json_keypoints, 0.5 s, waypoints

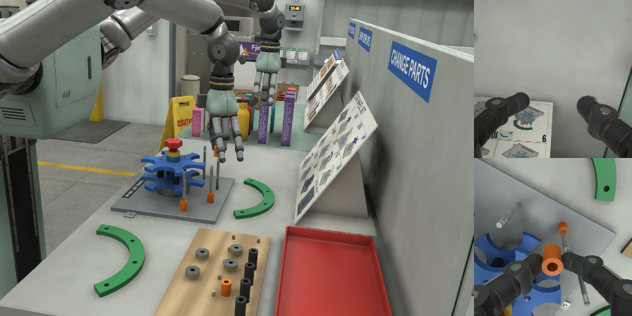R 509 -11 155, -1 -1 -100, 54 -84 0, 13, tips 0 -17 145, 23 87 141, 0 14 146, -23 90 139. L 589 328 214, 0 -1 -100, 0 100 -1, 41, tips 0 30 145, 23 -102 129, 0 -28 146, -23 -100 131. Base. Camera 704 -1021 495, -13 93 -34, 98 16 6
{"right": {"points": [509.9, -9.9, 274.8, 499.9, 3.2, 154.8, 517.5, -24.6, 154.8], "thumb": [0.0, -16.7, 144.7], "index": [23.0, 87.1, 140.7], "middle": [0.0, 13.9, 145.9], "ring": [-23.0, 90.1, 139.2]}, "left": {"points": [588.5, 329.0, 334.4, 588.4, 357.9, 214.1, 588.6, 297.3, 214.8], "thumb": [0.0, 30.2, 144.9], "index": [23.0, -102.1, 129.4], "middle": [0.0, -28.1, 146.4], "ring": [-23.0, -100.5, 131.1]}, "base": [0.0, 0.0, 0.000]}

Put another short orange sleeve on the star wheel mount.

{"right": {"points": [502.3, 46.9, 266.0, 495.3, 55.0, 146.1, 507.9, 39.4, 145.9], "thumb": [0.0, -13.5, 143.7], "index": [23.0, 87.0, 140.8], "middle": [0.0, 8.7, 144.1], "ring": [-23.0, 94.3, 135.8]}, "left": {"points": [588.6, 328.7, 334.5, 588.5, 357.9, 214.2, 588.6, 296.6, 214.9], "thumb": [0.0, 30.4, 145.2], "index": [23.0, -101.5, 129.7], "middle": [0.0, -28.4, 146.3], "ring": [-23.0, -103.6, 128.0]}}
